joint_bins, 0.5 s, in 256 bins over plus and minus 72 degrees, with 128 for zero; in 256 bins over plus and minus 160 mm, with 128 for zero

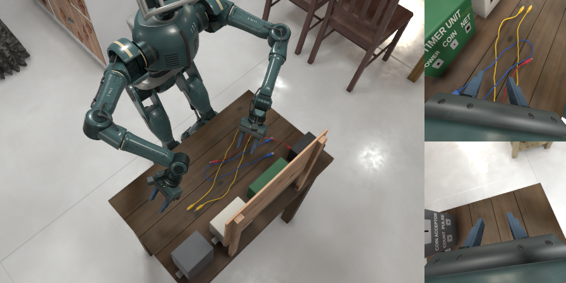R joints 110 53 -126 90 -107 92 128, 490 -461 929, -3 -59 -81, -100 6 0, 50. L joints 85 24 -101 86 -86 41 -13, 532 -32 872, 20 -56 -81, -95 -32 -1, 50. Torso joints 361. Base. Camera 984 -654 2246, -36 34 -87, 69 73 0

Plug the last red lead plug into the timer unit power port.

128 128 128 128 128 128 128 115 120 115 139 109 150 146 78 117 128 128 128 128
